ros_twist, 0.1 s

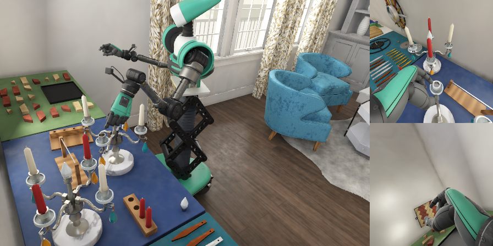R 497 -302 344, 81 57 -12, 53 -64 55, 14, tips 15 26 124, 15 68 126, 6 43 74, -10 40 66, -22 39 59. L 497 541 314, 46 -22 -86, -19 -97 15, 19, tips 15 -23 124, 15 -71 126, 6 -43 74, -10 -41 66, -21 -40 59. Base. Camera 492 1474 891, -28 -80 -52, -96 28 9

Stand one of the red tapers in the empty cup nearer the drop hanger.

right_twist: {linear: {x: 0.000, y: 0.000, z: 0.000}, angular: {x: 0.00, y: 0.00, z: 0.00}}
right_gripper: {position: 0.015}
right_thumb: {thumb_x: 0.000, thumb_y: 0.000, thumb_z: 0.000}
right_index: {index_x: 0.000, index_y: 0.000, index_z: 0.000}
right_middle: {middle_x: 0.000, middle_y: 0.000, middle_z: 0.000}
right_ring: {ring_x: 0.000, ring_y: 0.000, ring_z: 0.000}
right_little: {little_x: 0.000, little_y: 0.000, little_z: 0.000}
left_twist: {linear: {x: -0.126, y: 0.204, z: -0.072}, angular: {x: 0.19, y: 0.17, z: 0.65}}
left_gripper: {position: 0.020}
left_thumb: {thumb_x: 0.000, thumb_y: 0.000, thumb_z: 0.000}
left_index: {index_x: 0.000, index_y: 0.000, index_z: 0.000}
left_middle: {middle_x: 0.000, middle_y: 0.000, middle_z: 0.000}
left_ring: {ring_x: 0.000, ring_y: 0.000, ring_z: 0.000}
left_little: {little_x: 0.000, little_y: 0.000, little_z: 0.000}
cmd_vel: {linear: {x: 0.000, y: 0.000}, angular: {z: 0.00}}
